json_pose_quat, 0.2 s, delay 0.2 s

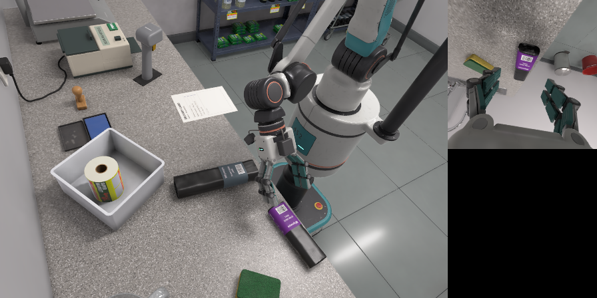R 492 258 114, -2 67 -74, -100 -2 0, 95. Camera 888 479 732, -40 -51 -77, -86 50 12
{"arm": {"position": [0.492, 0.258, 0.114], "rotation": [0.250, -0.668, 0.652, 0.257], "gripper": 0.095}}

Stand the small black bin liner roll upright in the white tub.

{"arm": {"position": [0.491, 0.277, 0.069]}}
